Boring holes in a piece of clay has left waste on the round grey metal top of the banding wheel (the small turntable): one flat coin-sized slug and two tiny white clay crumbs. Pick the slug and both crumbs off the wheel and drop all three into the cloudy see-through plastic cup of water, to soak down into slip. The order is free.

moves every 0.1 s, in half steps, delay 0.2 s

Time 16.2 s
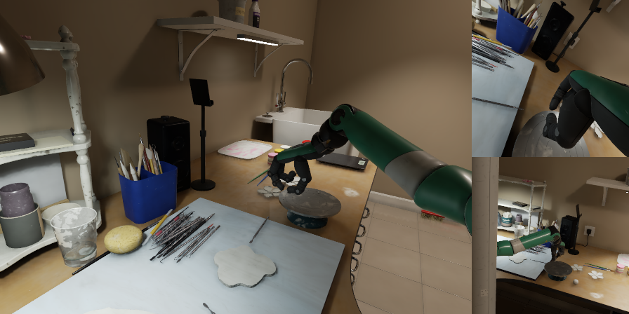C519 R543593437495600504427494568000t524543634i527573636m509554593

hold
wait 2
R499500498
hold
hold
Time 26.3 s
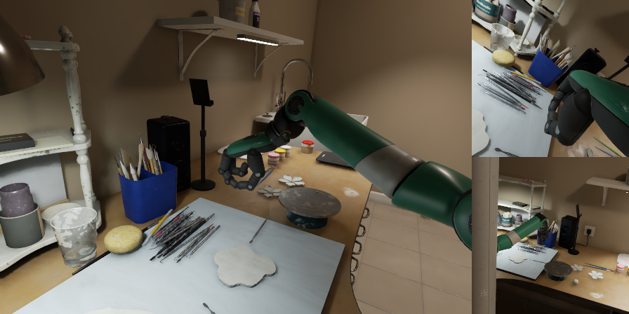C519 R504582417492599508412489547000t524549633i528566636m509554585

R412494446503498503500
R412494446503498503500
R412494446503496503500
R412494446501496504500
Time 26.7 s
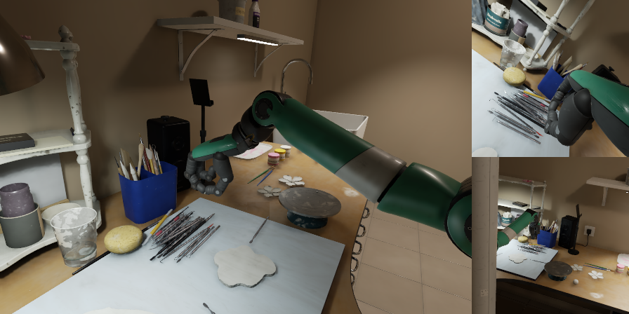C519 R485581404491599510412487545000t524549633i528566636m509554585

R411494448502496506500
R407496451504496505500
R405498458
R402502468503498503500
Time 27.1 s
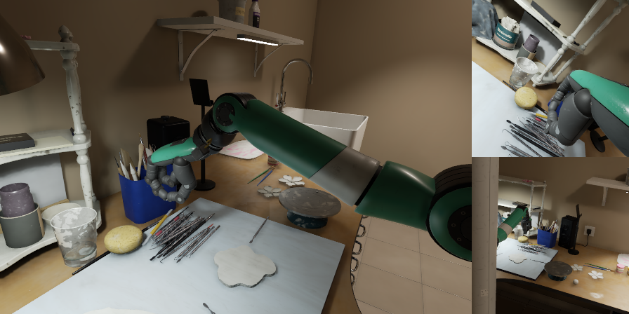C519 R462579391488598513411484542000t524549633i528566636m509554585

R401506479503496503500
R400510487503496503500
R404510494
R415510495
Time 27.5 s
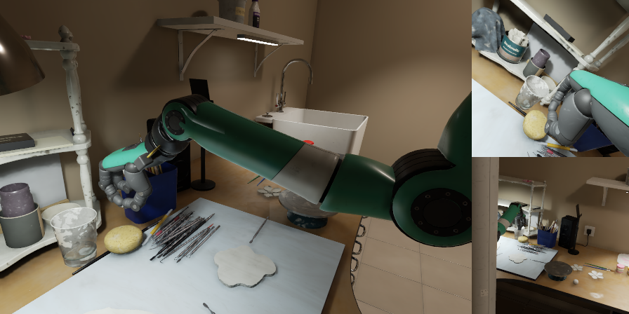C519 R443580385487598514410482540000t524549633i528566636m509554585

R430508499
R450506501
R470504503
R488502502
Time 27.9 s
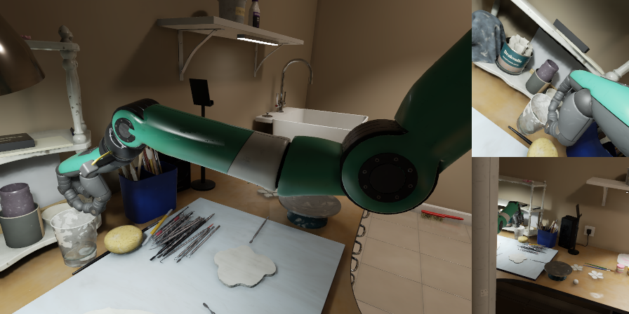C519 R422583383486598515410481539000t524549633i528566636m509554585

hold
hold
hold
hold
